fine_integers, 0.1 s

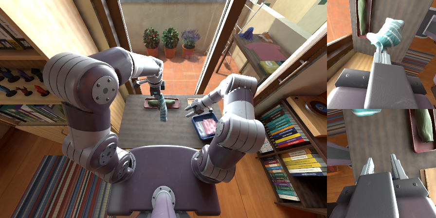R 421 -177 200, 0 58 -82, 100 0 0, 46. L 420 39 401, 18 0 -98, -98 0 -18, 3. Base. Head 0 57. Camera 12 -1 891, 54 0 -84, 0 -100 0
42050,-17655,20037,-18705,-18700,-5894,4629,42008,3863,40062,-21270,21264,-1923,301,0,0,0,4,10015

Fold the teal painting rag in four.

42044,-17649,20038,-18704,-18700,-5895,4629,42009,3856,40068,-21259,21273,-1924,351,0,-6,2,-18,10011
